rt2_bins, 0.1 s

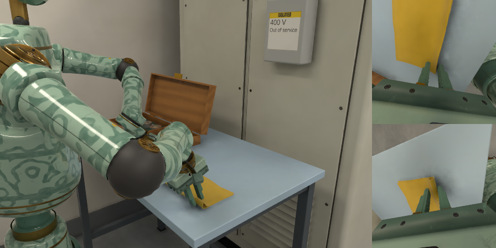R 446 -211 23, 32 10 -94, -91 -25 -34, 20. L 379 2 24, 31 9 -95, -91 -25 -32, 20. Base. Camera 139 -907 489, 35 88 -30, 93 -38 -1

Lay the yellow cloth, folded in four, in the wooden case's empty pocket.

0 119 126 138 124 139 128 208 120 125 138 125 139 128 209 128 128 128
